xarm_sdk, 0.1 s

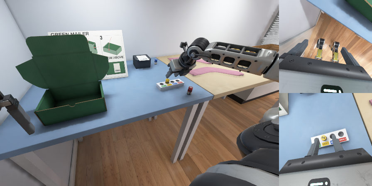R 458 -518 81, 58 -19 -79, -31 -95 0, 42. L 388 113 142, 0 0 -100, 0 -100 0, 110. Base. Head -36 35. Camera 112 -52 351, 66 -48 -57, -59 -81 0
right.set_servo_cartesian([458.4, -518.4, 80.5, -179.9, -37.8, -17.8])
right.set_gripper_position(321)
left.set_servo_cartesian([387.9, 112.6, 141.7, 179.9, 0.0, 0.0])
left.set_gripper_position(850)
base.move(0.0, 0.0, 0.0)
head.move(-35.9, 34.9)

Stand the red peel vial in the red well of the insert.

right.set_servo_cartesian([408.7, -531.8, 88.4, -180.1, -38.3, -25.7])
left.set_servo_cartesian([387.5, 112.6, 141.9, 179.9, 0.0, 0.0])
